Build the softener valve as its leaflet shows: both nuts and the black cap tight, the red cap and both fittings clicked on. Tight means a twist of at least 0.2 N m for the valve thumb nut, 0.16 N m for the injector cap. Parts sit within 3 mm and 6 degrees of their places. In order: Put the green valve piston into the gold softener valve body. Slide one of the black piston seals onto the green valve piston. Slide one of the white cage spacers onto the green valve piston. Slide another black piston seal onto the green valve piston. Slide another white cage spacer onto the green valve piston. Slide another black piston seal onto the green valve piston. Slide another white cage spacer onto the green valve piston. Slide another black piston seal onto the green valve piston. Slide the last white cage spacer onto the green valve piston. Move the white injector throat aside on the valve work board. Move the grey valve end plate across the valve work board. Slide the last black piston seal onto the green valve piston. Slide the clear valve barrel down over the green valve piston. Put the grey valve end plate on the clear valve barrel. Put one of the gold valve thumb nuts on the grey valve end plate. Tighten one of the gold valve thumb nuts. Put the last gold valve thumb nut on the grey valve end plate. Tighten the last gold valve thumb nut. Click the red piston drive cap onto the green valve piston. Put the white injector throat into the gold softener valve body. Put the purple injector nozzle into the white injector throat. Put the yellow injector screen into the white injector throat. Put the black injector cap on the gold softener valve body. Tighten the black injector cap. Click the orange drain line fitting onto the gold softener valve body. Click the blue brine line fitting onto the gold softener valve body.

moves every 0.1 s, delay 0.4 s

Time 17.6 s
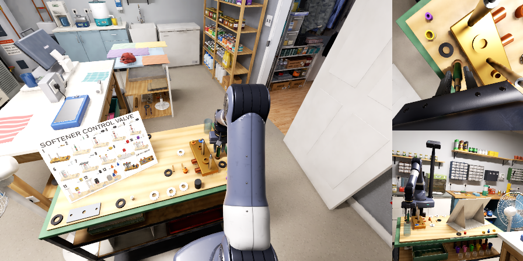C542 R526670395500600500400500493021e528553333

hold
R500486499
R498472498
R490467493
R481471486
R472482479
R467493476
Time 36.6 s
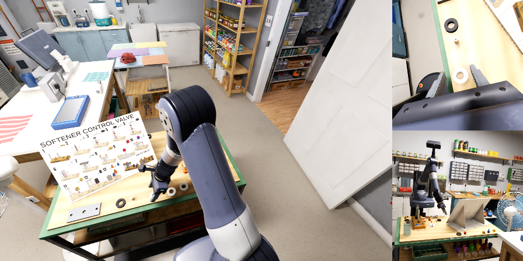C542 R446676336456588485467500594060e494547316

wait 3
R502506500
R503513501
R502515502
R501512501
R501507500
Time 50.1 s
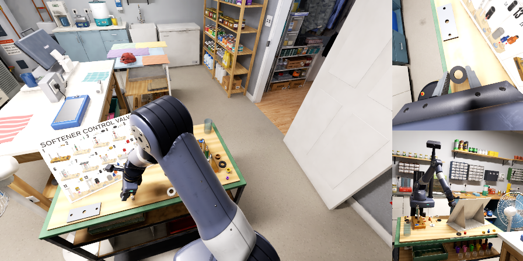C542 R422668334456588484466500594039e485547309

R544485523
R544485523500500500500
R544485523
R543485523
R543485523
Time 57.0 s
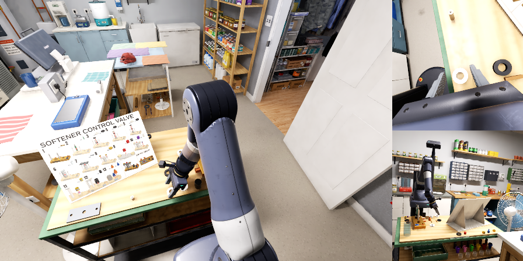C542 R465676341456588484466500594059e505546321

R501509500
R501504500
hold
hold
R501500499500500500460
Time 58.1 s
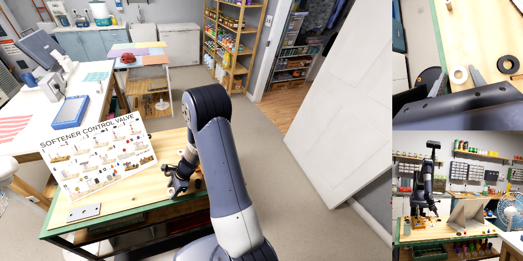C542 R466683342456588484466500594045e504551326

hold
hold
R504485503
R509471508
R519466516
R526468523
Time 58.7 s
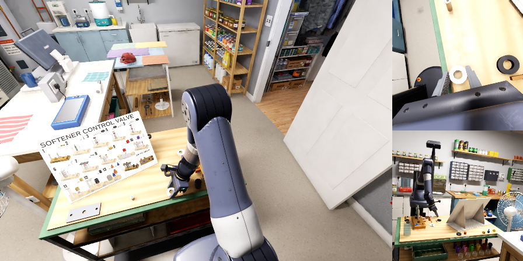C542 R466683341456588484466500594040e504551326

R530468527
R530469528
R530470527
R530470527
R530469527
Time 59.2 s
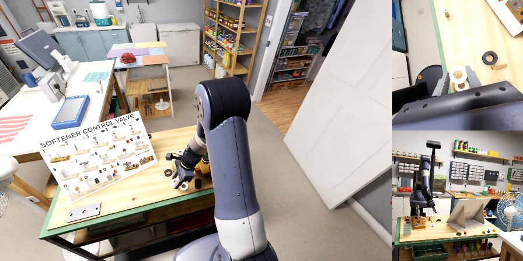C542 R475668350456588484467500594040e515542318

R530469528
R529470527
R529471527
R530474527
R528482526
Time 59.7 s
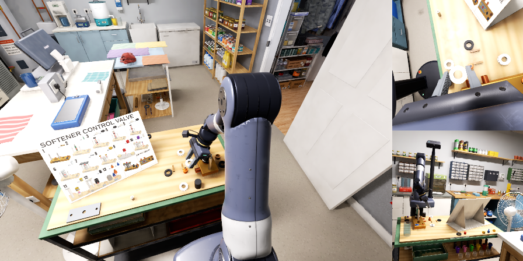C542 R491651366456588484467500594040e524539315

R520500518
R510516509
R503514503
R501505500
hold
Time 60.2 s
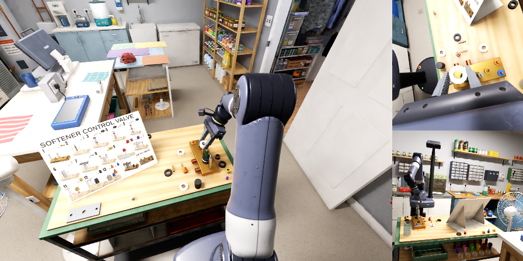C542 R507638381456588484466500594040e531541319

hold
R500512499
R500525499
R500531499
R500532499
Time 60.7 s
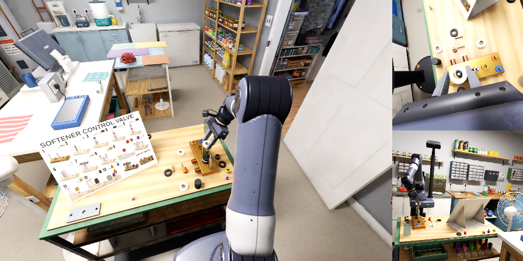C542 R508643383456588484466500594040e531543322

R500532499
R500527499
R501521499
R501513500
R500506499
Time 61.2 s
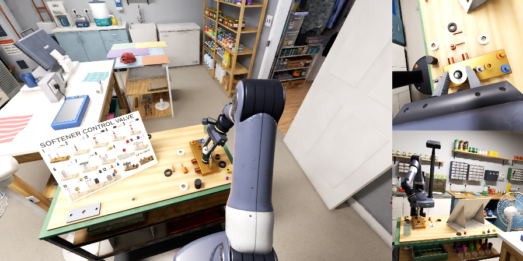C542 R508658383456588484466500594040e532550330

hold
hold
R500500499500500500514
R500500499500500500508
hold
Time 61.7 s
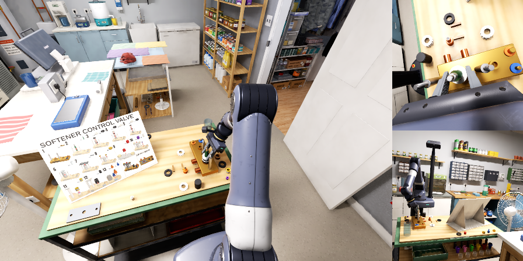C542 R508666383456588484466500594040e532553333

hold
R508496502
R522489506500501500500
R531490507500506500504
R532499504500512500500
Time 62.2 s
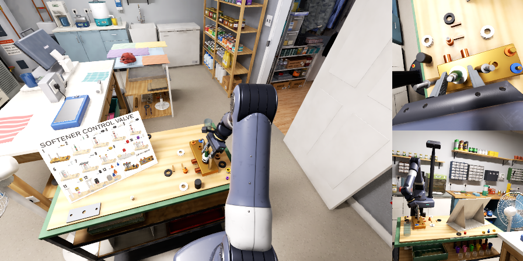C542 R508666382456588484466500594048e532553333

R527509500500517500500
R521516497500519500500
R516519495500519500500
R515519495500518500500
R514518496501516500500
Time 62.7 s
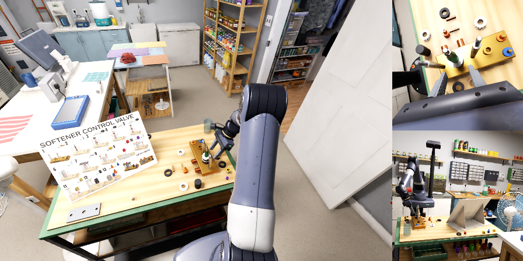C542 R521664386454588490479500598052e540553332

R511516496501514500500
R507512497500510499500
R503505499
hold
hold
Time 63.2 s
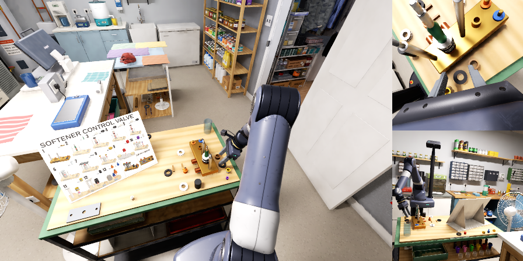C542 R530674384453588506512500599052e546554332

R500506499
R499513499
R499514499
R500511499
R500506500
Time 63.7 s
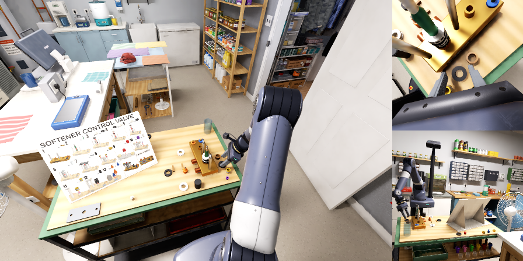C542 R531677384454588508518500598052e546555333

hold
R500499499
R500499499500500500460
R500499499500500500460
R500500499500500500460
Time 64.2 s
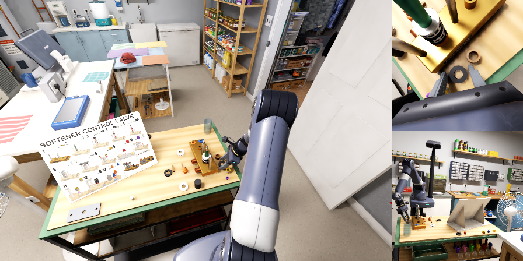C542 R531683384454588508518500598052e547559336

R500499499500500500460
R500499499500500500490
R500500499500500500490
R500500499500500500490
hold
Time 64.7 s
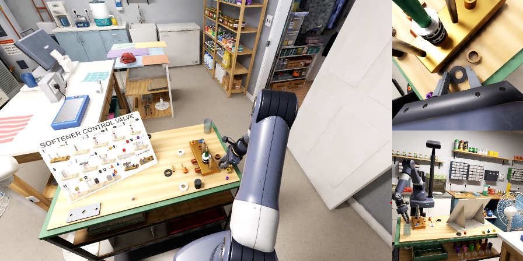C542 R531683383454588508518500598040e547558335

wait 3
R500485500
R499469500500499500500
R495458499500496500500
R490454498500493501500
R485455499500490501500
R481455499500488500500
R478456499500486500500
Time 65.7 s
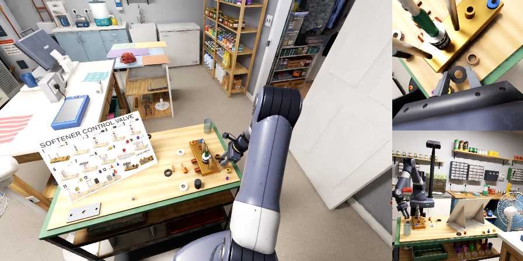C542 R530671384454588507515500599040e544552330

R477457499500484500500
R476458499500483501500
R476462499500484501500
R478477499500485500500
R481495499500487500500
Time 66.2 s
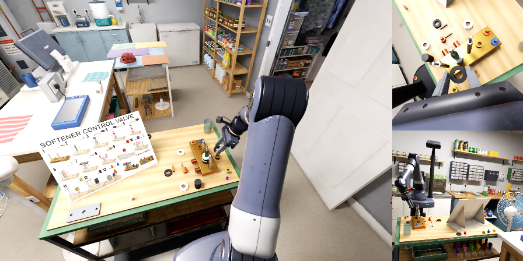C542 R519647383454589496491500600040e537542320

R488512499499492501500
R495520499
R499514500
R500504499501500500500
R501500499
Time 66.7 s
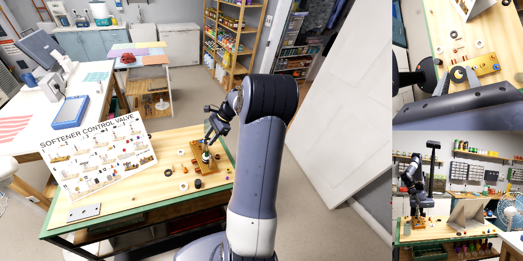C542 R508639382456588484467500594040e531542320

hold
hold
hold
R500511499
R500523500
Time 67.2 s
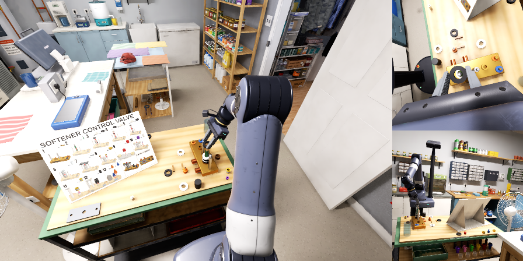C542 R508643383456588484466500594040e531543322

R500529500
R501528499
R501527499
R500524499
R500519499
R500512499
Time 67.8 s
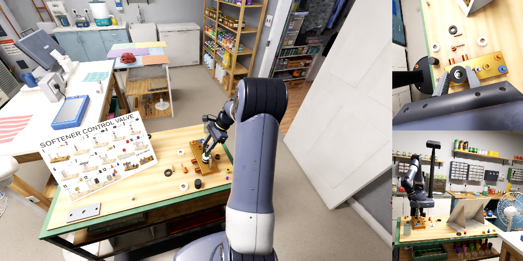C542 R508653383456588484466500594040e532548327

R501505500
hold
hold
R500501499500500500514
R500501499500500500509
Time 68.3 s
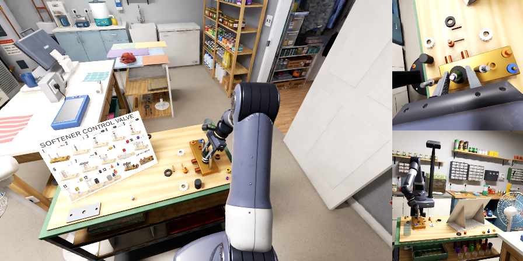C542 R508663383456588484466500594040e532552332

R500500499
hold
R500491499
R500477499
R501464500
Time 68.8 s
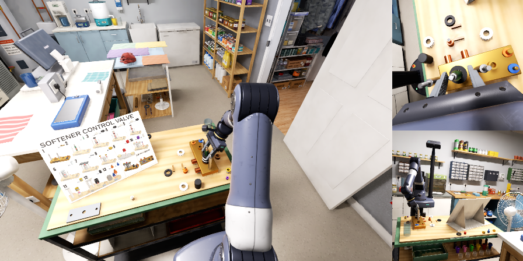C542 R508664383456588484466500594049e532552332

R501455499
R499453499
R497452501
R489467506500500500511
R476495512
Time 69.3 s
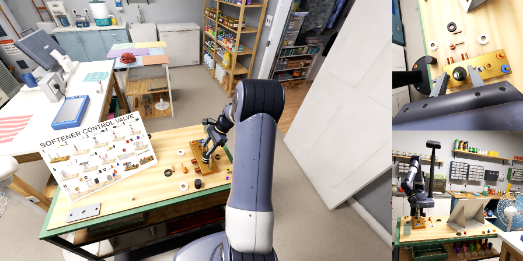C542 R508650383456588484466500594049e531545325

R468519516
R467530516
R470533515
R471535515
R472534515
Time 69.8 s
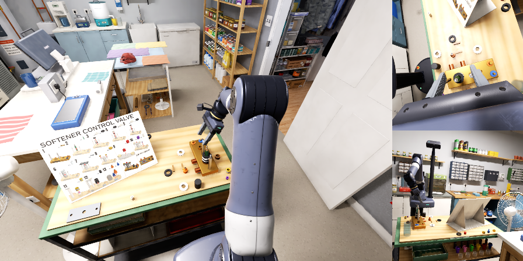C542 R499640387456588484466500594060e527545324

R470535515
R470535515
R471534515
R477532512
R486529506
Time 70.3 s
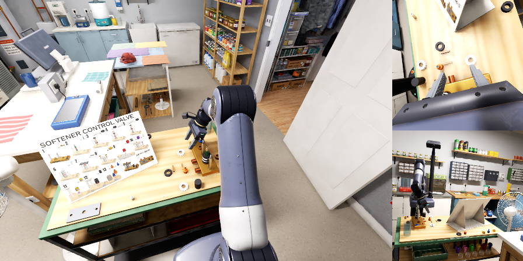C542 R482659396456588484466500594060e518558337

R495521502
R499509500
hold
R501499499
hold
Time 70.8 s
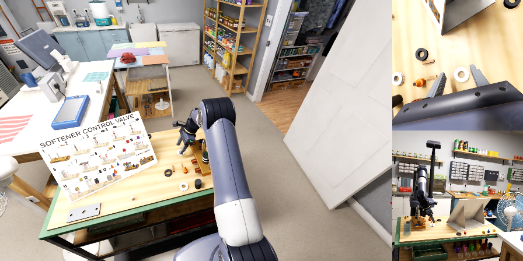C542 R471676401456588484466500594060e512571345

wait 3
R501499500
hold
R501499499
hold
R501500499
R502506500
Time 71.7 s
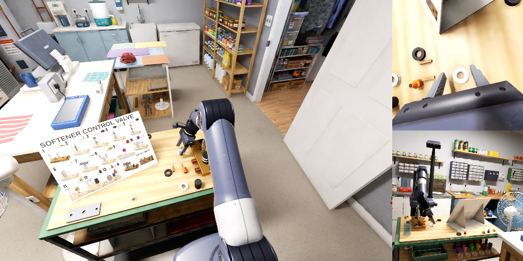C542 R471676401456588484466500594060e512571345

R503512501
R502514501
R501512500
R501507500
hold
hold
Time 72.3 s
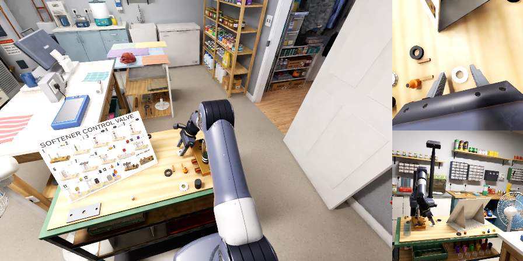C542 R472680401456588484466500594060e512574347

R500499499500500500460
R500499499500500500460
R501499499500500500460
R501499499500500500460
R501499499500500500460
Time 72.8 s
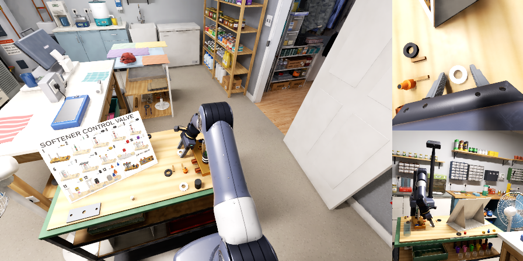C542 R472683402456588484466500594059e512576347

R500499499500500500490
R500499499500500500490
R500499499500500500490
hold
hold
R501499500
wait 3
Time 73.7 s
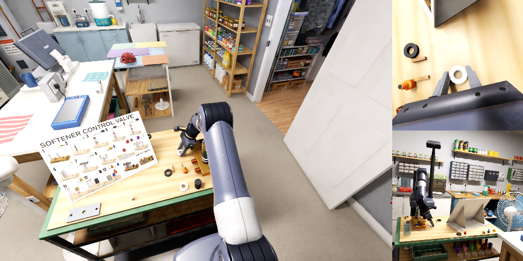C542 R472683402456588484466500594040e512576347

R505487496
R510473493
R516465491
R520462489
R522459487
R523459486
R525461486
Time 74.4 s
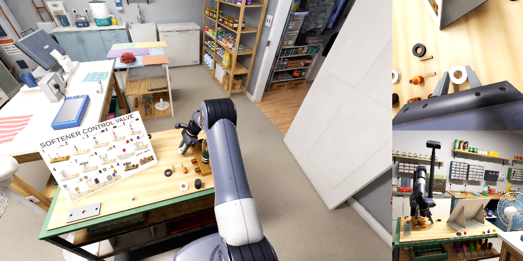C542 R476673399456588485467500594040e515568343

R526464486
R527466484
R530469482
R534474480
R534481480
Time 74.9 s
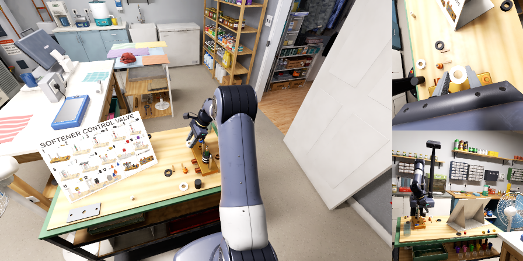C542 R489652393456588485467500594040e523552332

R526495485
R517507490
R508508495
hold
hold
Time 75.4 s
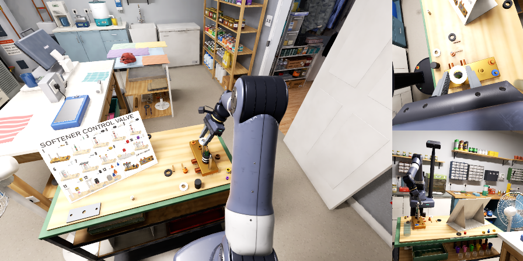C542 R506640384456588484467500594040e530543322

hold
R500510500
R500521500
R500526499
R500527499
R500525499
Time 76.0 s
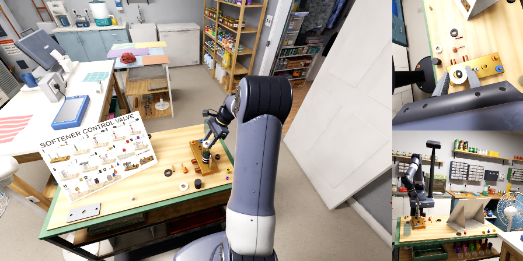C542 R508643383456588484466500594040e531544323

R501520499
R501515499
R500511499
R500505499
hold
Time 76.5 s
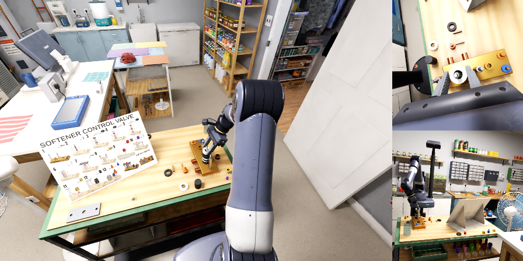C542 R508657383456588484466500594040e532549329

hold
R500500500500500500514
R500500500500500500508
R500500499
hold
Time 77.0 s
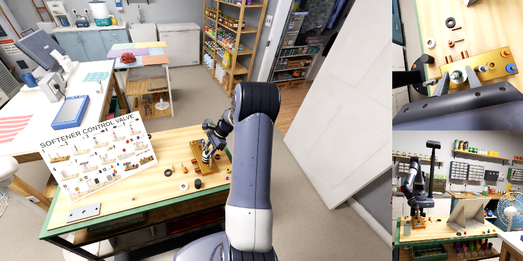C542 R508661383456588484466500594040e532551331

R506492501
R516480505
R524468507
R527461508
R513464504500500500512
